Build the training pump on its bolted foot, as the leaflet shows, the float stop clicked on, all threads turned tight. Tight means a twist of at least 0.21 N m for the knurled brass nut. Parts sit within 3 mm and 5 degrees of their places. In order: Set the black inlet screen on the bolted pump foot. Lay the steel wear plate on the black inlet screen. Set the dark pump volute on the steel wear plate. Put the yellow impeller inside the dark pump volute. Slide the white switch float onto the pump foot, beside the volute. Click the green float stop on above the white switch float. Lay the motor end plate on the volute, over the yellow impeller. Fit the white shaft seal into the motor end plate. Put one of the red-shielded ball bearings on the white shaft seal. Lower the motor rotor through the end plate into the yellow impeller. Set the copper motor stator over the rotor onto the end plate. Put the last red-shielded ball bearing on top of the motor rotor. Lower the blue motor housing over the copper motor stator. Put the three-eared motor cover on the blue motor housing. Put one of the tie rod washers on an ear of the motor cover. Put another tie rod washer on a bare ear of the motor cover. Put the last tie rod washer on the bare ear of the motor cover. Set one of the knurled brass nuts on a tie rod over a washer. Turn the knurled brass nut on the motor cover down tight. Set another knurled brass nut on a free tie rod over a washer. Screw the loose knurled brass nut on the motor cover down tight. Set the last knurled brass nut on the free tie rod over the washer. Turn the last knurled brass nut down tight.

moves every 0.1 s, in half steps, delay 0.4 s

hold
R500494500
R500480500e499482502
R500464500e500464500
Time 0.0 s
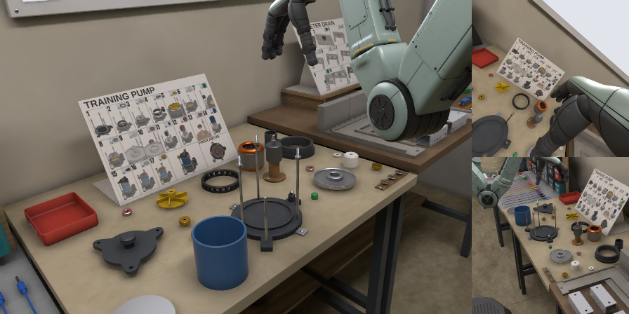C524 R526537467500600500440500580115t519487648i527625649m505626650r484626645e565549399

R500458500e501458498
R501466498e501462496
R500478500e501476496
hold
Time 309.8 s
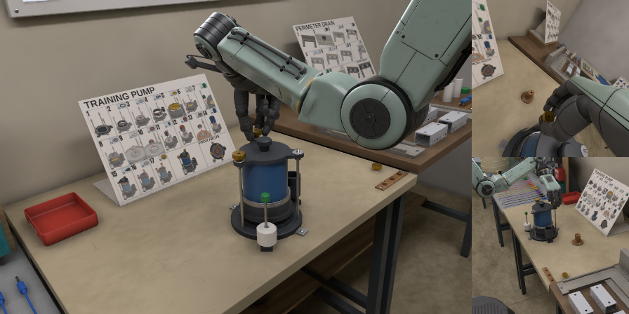C524 R506579464500600500569499572022t519533648i531575650m508575650r487552568e549544383

Rt501499500i500503500m500502500r500499506
Rr500499505
Rr500498505
hold
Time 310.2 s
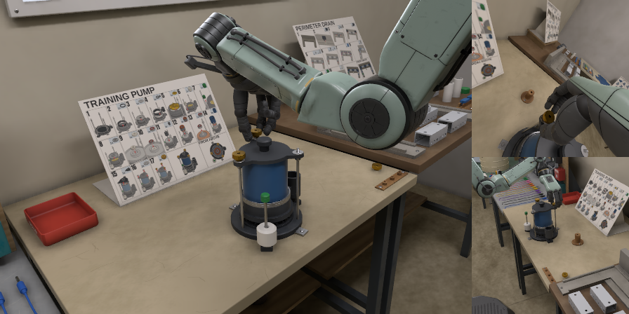C524 R506579464501600500569499572039t519526648i531584650m508585650r487550573e549544383

hold
R500500520
R503500540
R509500539
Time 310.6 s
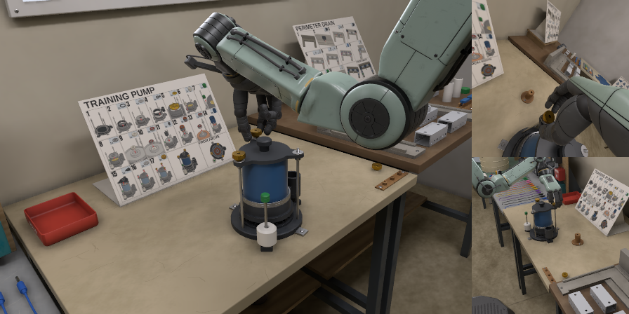C524 R506579464501600500569499572038t520527648i531585650m508585650r487548579e549544383

R517500530
R523498522t499506500
R530500513t498508500
R533500502t496509499
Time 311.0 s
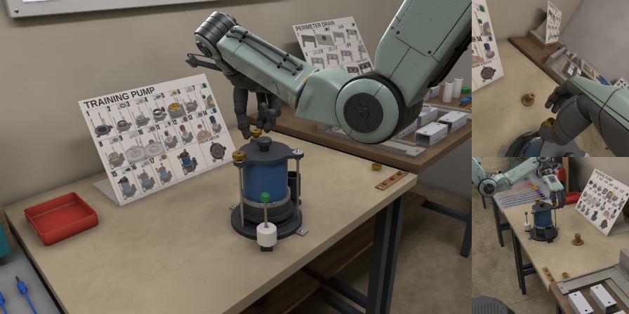C524 R506579470501600500569500572043t520523649i531585650m508585650r487548580e548543387

R533500489t493507499
R524500478t492503499
R517500470t491499500
R504502468t493495500
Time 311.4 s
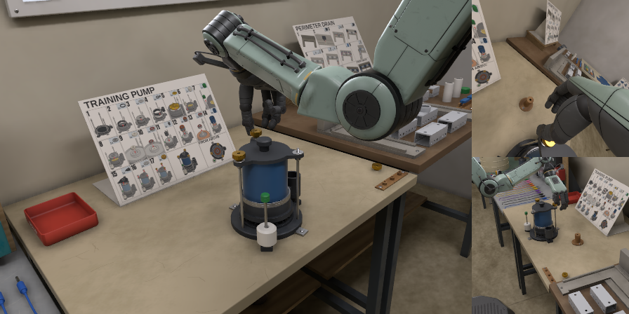C524 R511579474500600500569500572037t525529649i531585650m508585650r487548580e550543388

R491504468t495492501
R479504477t498490501
R474502485t501489501
R471500496t504492501
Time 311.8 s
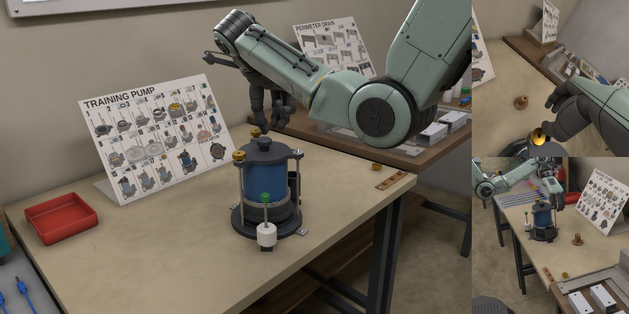C524 R515579469500600500570500572029t517536647i531585650m508585650r487548580e554546384

R470498507t506495501
R477498518t508498501
R487500525t508502501
R499500529t506505500
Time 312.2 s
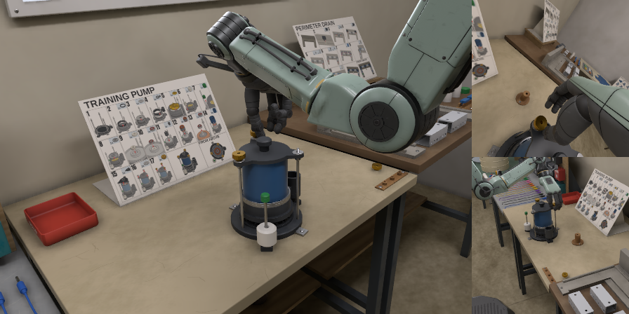C524 R511579466501600500569499572041t512525648i531585650m508585650r487548580e552545383

R510500527t504507500
R519500521t502509499
R526500512t499510499
R530500500t497510499
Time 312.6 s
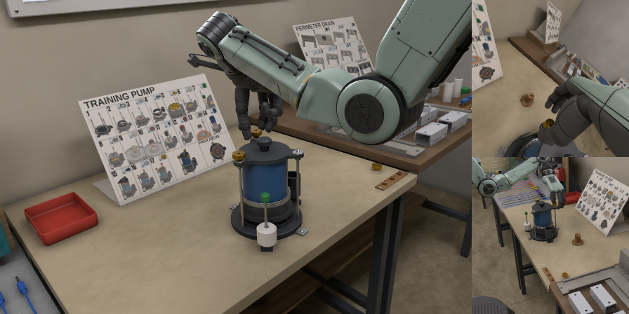C524 R507579470501600500569500572046t521519650i531585650m508585650r487548580e548543387

R530500490t494507499
R525500479t491504499
R517500470t490499499
R504502468t491495500
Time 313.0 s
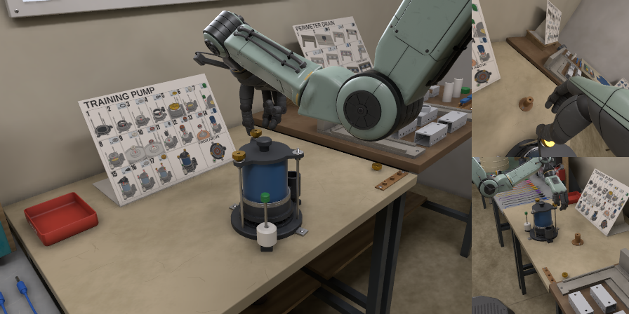C524 R511579474500600500569500572037t528528649i531585650m508585650r487548580e550543388

R491504468t493491501
R481504476t496489502
R474502485t499488502
R470502497t503489502
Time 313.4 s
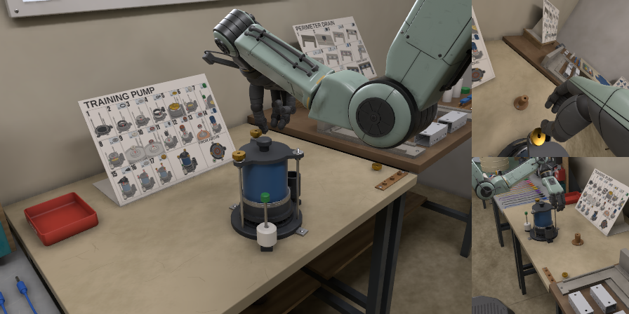C524 R515579469500600500570500572028t519537647i531585650m508585650r487548580e553546384

R470500507t506492502
R475500517t508496501
R485500524t509501501
R497500528t506505500
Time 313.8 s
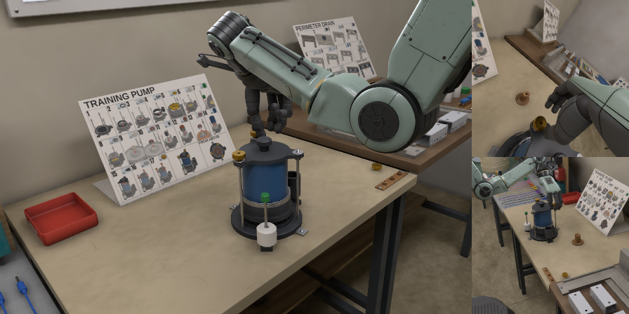C524 R511579466501600500569499572040t511526648i531585650m508585650r487548580e552545383

R510500527t504507499
R520498520t502508499
R526498512t499509499
R529500501t496509499
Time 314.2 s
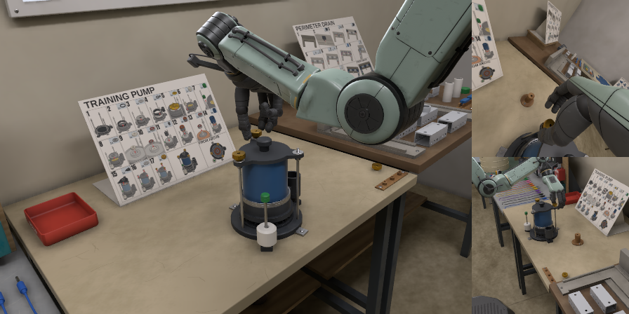C524 R507579470501600500569499572046t521519650i531585650m508585650r487548580e548543387

R527500490t494507499
R525500479t491505499
R520500470t490500499
R506502465t490495500
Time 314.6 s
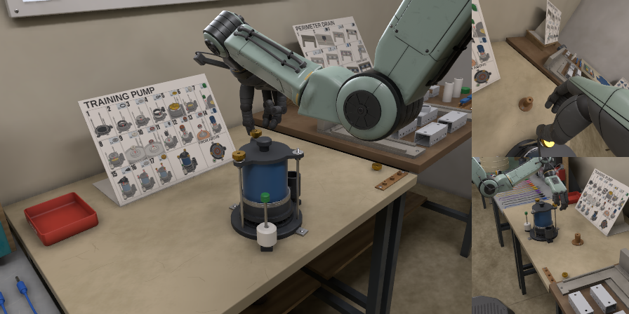C524 R511579474500600500569500572039t528526649i531585650m508585650r487548580e550543388

R493504465t493492501
R480504470t496490502
R471502476t499491502
R468500486t502494501
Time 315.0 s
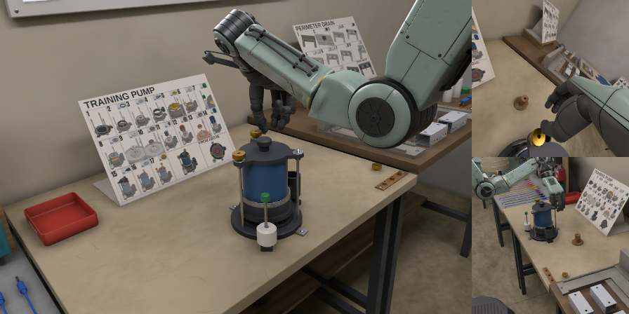C524 R515579469500600500570500572029t519537647i531585650m508585650r487548580e554546384

R470500493t504498500
R478500499t504501500
R486500502t503502500
R490500503
